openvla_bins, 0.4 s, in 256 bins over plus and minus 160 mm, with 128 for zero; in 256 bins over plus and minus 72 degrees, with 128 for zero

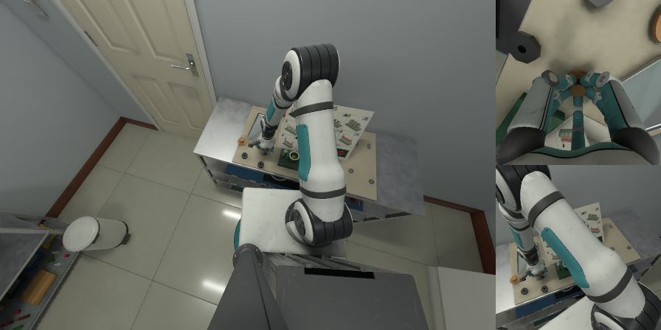R 102 -93 999, 0 40 91, 48 -80 35, 20, tips 0 -19 146, 17 -6 146, 10 14 146, -11 14 147, -18 -6 146. Base. Camera 919, 0 -40 -92

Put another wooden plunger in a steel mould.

128 121 112 128 128 128 8 128 128 128 129 128 128 128 128 128 128 128 128 128 128 128 128 128 128
